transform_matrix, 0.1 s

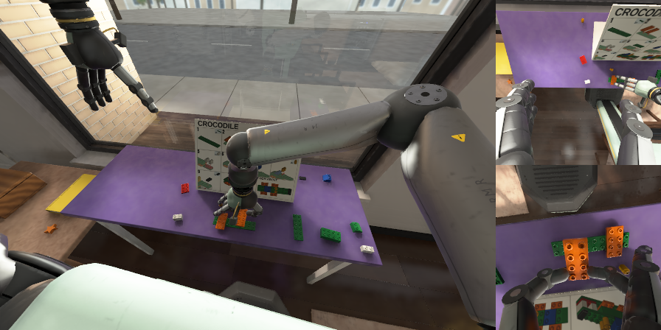R 393 96 66, 0 3 -100, -1 100 3, 25, tips 0 -23 129, 23 91 139, 0 20 131, -23 91 138. L 453 407 409, 0 0 -100, 0 -100 0, 126, tips 0 76 145, 23 -74 147, 0 -74 147, -23 -74 147. Base. Camera 132 20 611, 66 14 -74, 21 -98 0
right matrix: -1.000 -0.012 -0.005 0.393 -0.012 0.999 0.030 0.096 0.004 0.031 -1.000 0.066; gripper: 0.025; thumb: 0.000 -0.023 0.129; index: 0.023 0.091 0.139; middle: 0.000 0.020 0.131; ring: -0.023 0.091 0.138
left matrix: 1.000 0.000 -0.002 0.453 0.000 -1.000 -0.002 0.407 -0.002 0.002 -1.000 0.409; gripper: 0.126; thumb: 0.000 0.076 0.145; index: 0.023 -0.074 0.147; middle: 0.000 -0.074 0.147; ring: -0.023 -0.074 0.147
base: 0.000 0.000 0.000

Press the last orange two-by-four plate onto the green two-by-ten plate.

right matrix: -0.999 -0.047 -0.009 0.391 -0.047 0.998 0.038 0.120 0.007 0.038 -0.999 0.048; gripper: 0.010; thumb: 0.000 -0.021 0.128; index: 0.023 0.094 0.135; middle: 0.000 0.017 0.130
left matrix: 1.000 0.000 -0.002 0.453 0.000 -1.000 -0.001 0.407 -0.002 0.001 -1.000 0.409
